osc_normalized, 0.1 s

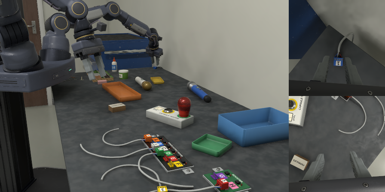R 456 -324 184, 31 -10 -94, -31 -95 0, 51. L 508 714 47, 1 46 -89, 89 -42 -20, 29. Base. Camera 796 -1263 399, -18 94 -28, 98 18 -1

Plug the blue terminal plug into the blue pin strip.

[0.000, 0.000, 0.000, 0.000, 0.000, 0.000, 0.08, 0.000, 0.001, -0.031, 0.008, 0.012, 0.000, 0.47, 0.000, 0.000, 0.000]
